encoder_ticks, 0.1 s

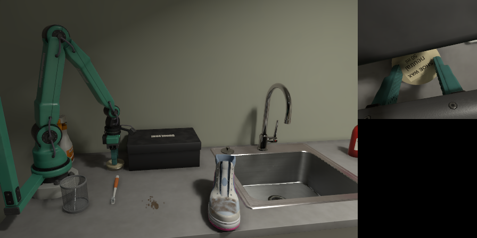R joints -31 8 146 27 -149, 215 129 41, -1 0 -100, 0 -100 0, 49. Camera 354 -912 542, 13 95 -30, 99 -14 0
1697,2136,3707,2353,352,49

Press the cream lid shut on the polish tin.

1697,2158,3709,2329,352,42
